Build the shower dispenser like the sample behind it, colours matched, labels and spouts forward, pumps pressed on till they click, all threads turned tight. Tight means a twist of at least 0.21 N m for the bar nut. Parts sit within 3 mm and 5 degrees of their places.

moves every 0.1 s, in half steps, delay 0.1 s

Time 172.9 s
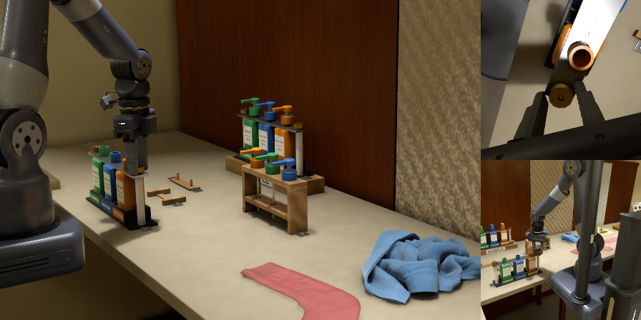C514 R442603657501600499512501599037e410480612

R499500499499388501500
R500500497499386501500
R501498499501386501500
R501498499501388501500
R501500499500388500500
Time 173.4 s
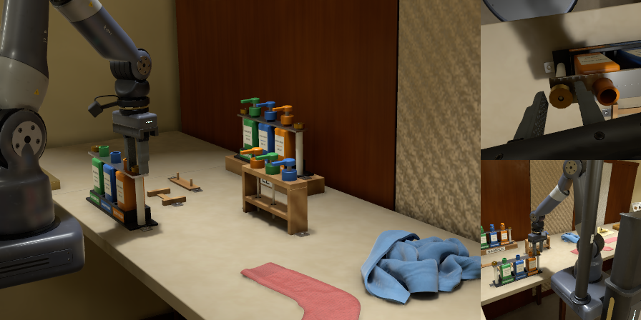C514 R442603657500600499414500551037e410480612

R499500499500386500500
R499500499500386500500
R501498499500388500500
R501500499500388500500
R500500497500388500500
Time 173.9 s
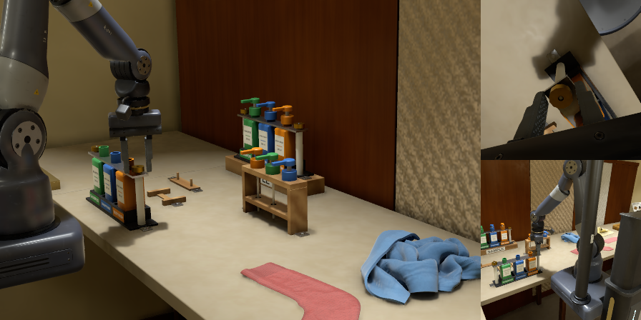C514 R442603657500600499408500461037e410480612

R499500499500386500500
R500498500500388500500
R500498500500386500500
R500498497500386500500
R500500497500398500500
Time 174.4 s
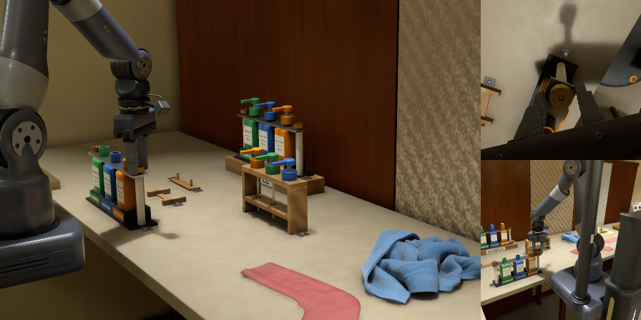C514 R442603657500600499488499401037e410480612

R500500497500418500500
R501500499500446500463
R500498500500476500500
hold
hold
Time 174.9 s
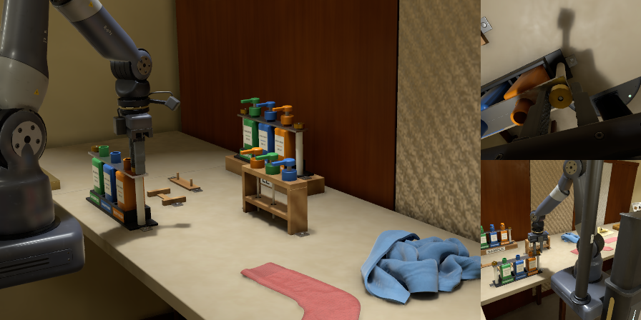C514 R442603657500600499540499408026e410480612

hold
hold
R500500497500514500500
R500500497500538500500
R500500497500568500500
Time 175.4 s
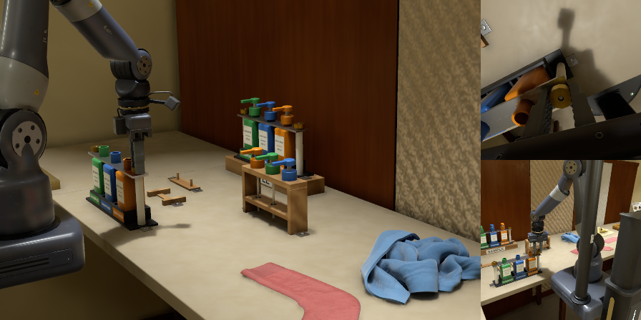C514 R442603657500600499528499404025e410480612

R500500497500592500500
R500500497500606500500
R499500499500612500500
R499500499500612500500
R499500499500614500500
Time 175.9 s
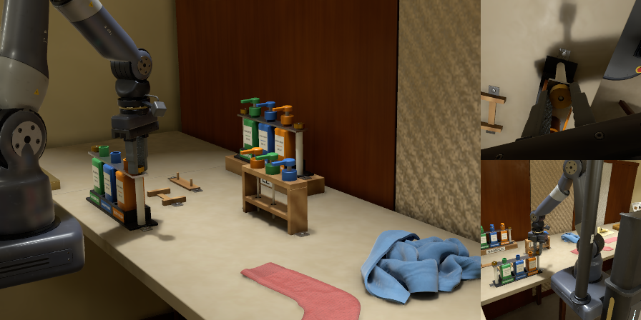C514 R442603657500600499438499422025e410481612

R500500500500614500500
R501500499499614499500
R501500499499612499500
R501500499499614499500
R501500499501612499500
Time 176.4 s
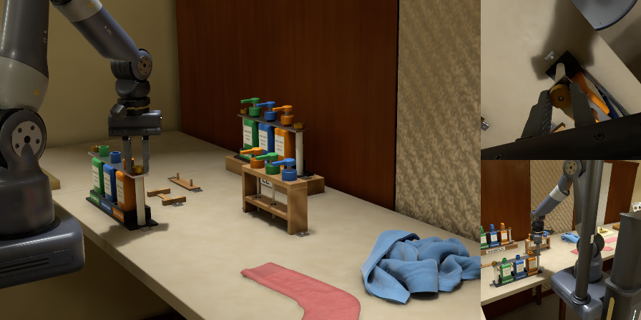C514 R442603657500600499401500516025e410481612

R501500499500612497500
R501500499499614499500
R501500499499612499500
R501500499500614497500
R501500499500614497500
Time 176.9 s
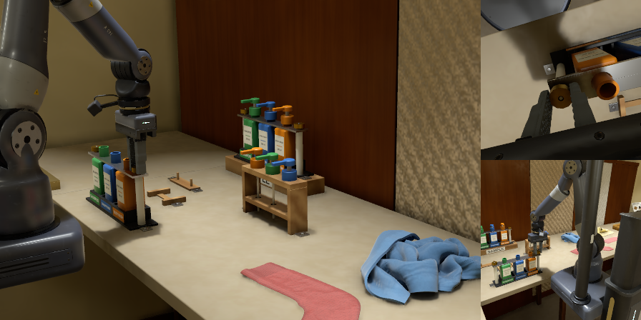C514 R442603657500600499464501593025e410481612

R501500499499612499500
R501500499499614499500
R501500499499612499500
R501500499499614499500
R501500499499612499500
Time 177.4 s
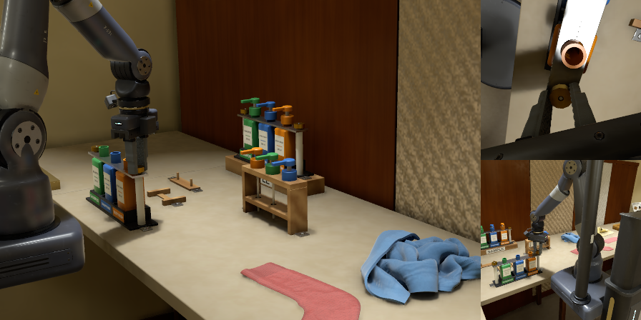C514 R442603657500600499563501578025e410481612

R501500499499612499500
R500500497499612499500
R500500497499612499500
R500500497499602499500
R500500497499580499500
